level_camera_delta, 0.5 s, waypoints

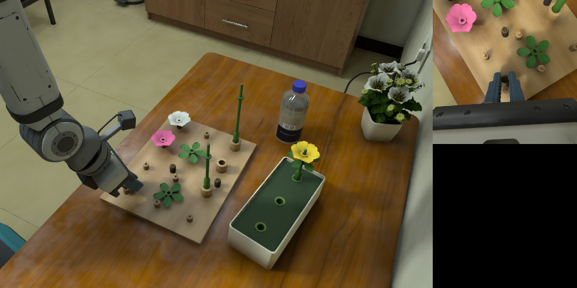R -136 600 471, 39 87 29, 60 0 -80, 12. Camera 631, 3 72 69, 100 -4 0

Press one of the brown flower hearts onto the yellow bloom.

R503465500500501497488
